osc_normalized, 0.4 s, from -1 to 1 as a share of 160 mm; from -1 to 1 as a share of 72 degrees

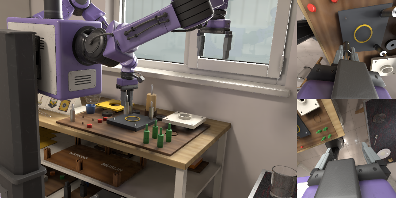R 451 -400 419, 0 0 -100, 0 -100 0, 94. L 464 47 137, -1 1 -100, 98 -19 -1, 24. Base. Camera -537 -947 515, 74 63 -24, 66 -75 4

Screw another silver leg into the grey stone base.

[0.000, 0.000, 0.000, 0.000, 0.000, 0.000, -1.00, 0.045, -0.191, 0.027, -0.005, 0.000, 0.162, 0.98, 0.000, 0.000, 0.000]
